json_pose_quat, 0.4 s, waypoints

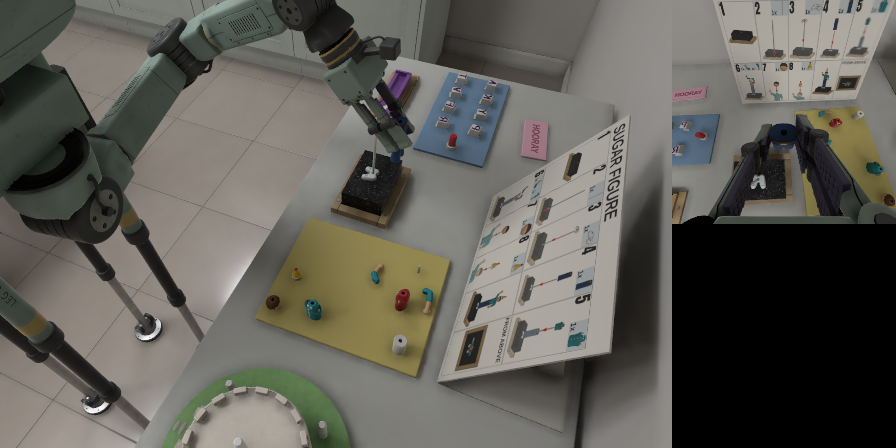R 662 296 240, 64 -3 -76, -5 -100 0, 29. Base. Camera 806 -278 758, -25 56 -79, 92 39 -2
{"arm": {"position": [0.662, 0.296, 0.240], "rotation": [0.006, 0.939, -0.024, 0.343], "gripper": 0.029}, "base": [0.000, 0.000, 0.000]}

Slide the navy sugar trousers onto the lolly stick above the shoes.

{"arm": {"position": [0.608, 0.354, 0.280], "rotation": [0.001, 0.940, -0.006, 0.341], "gripper": 0.000}}
